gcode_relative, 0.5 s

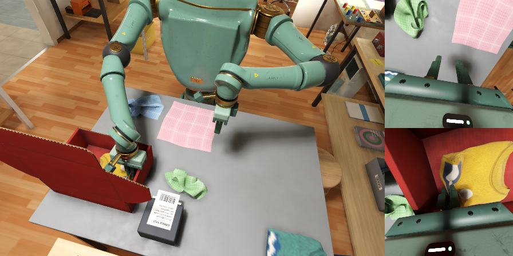R 654 -125 54, 14 -1 -99, 1 -100 1, 6. L 461 147 202, 1 -1 -100, -100 1 -1, 36. Base. Camera 951 135 784, -61 -10 -79, -24 97 6

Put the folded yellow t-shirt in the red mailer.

T1 G91 G1 X-0.6 Y6.4 Z-3.7 A4.2 B0.2 C-0.1 S21.2
